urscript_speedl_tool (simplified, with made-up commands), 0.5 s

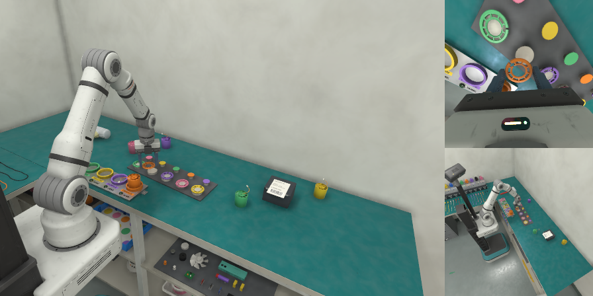R -300 732 1125, 0 100 0, 96 0 30, 60. Base. Camera 807, 3 48 87, 100 -7 0

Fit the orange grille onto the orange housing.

speedl(in_tool([-0.131, -0.117, -0.053, -0.01, 0.00, -1.12]), a=5)
rq_move(139)
set_base([0.000, 0.000, 0.000])
